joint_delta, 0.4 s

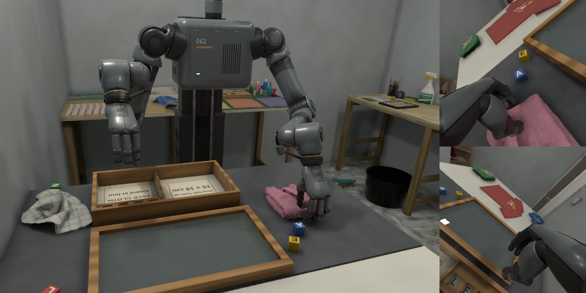R joints -2 18 12 133 24 -95 1, 467 -347 208, -1 0 -100, 100 6 -1, 35, tips 17 21 124, 26 72 125, 6 72 125, -15 73 121. L joints 21 26 -38 94 19 -76 43, 562 140 29, -24 -1 -97, -97 1 24, 36, tips 17 -21 124, 26 -73 125, 6 -73 124, -15 -73 121. Torso joints 727. Base. Camera 1278 -391 541, -88 31 -36, 32 95 4

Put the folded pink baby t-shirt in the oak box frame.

R532488410497454484539499t500500500i500500500m500500500r500500500 L500507507523505486495499t500500500i500500500m500500500r500500500 B500500500
